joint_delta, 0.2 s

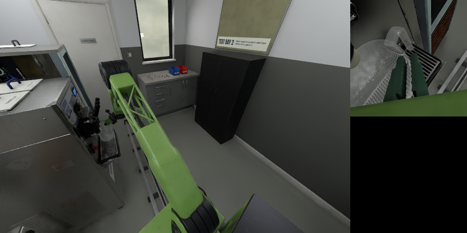R joints 2 52 97 -73 -33 -135, 1051 91 67, 59 50 -64, 59 -80 -8, 10. Torso joints 725. Base. Camera 6 138 762, 61 -52 -59, -65 -76 0

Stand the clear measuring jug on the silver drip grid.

R494507494508502497490 B500500500
